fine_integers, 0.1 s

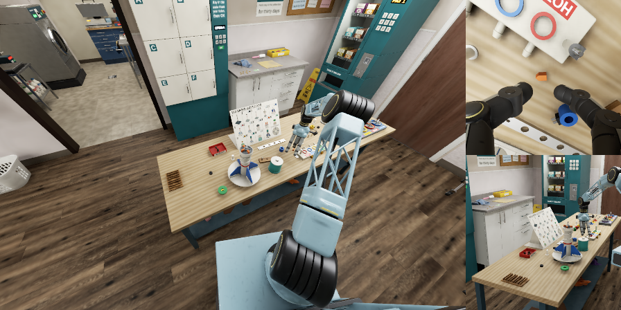R 797 -402 73, -1 0 -100, -75 66 1, 27, tips 0 -26 175, 30 125 157, 0 24 178, -30 125 157. Base. Camera 19 192 876, 67 -10 -74, -14 -99 0
79706,-40207,7272,12950,-28563,-112,2668,0,-2606,17544,3034,12474,15696,0,2392,17780,-3034,12453,15687,0,0,0

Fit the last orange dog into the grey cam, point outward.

79912,-40244,6352,13322,-28389,-113,2708,0,-2597,17551,3034,12417,15686,0,2403,17775,-3034,12377,15771,-2,0,5
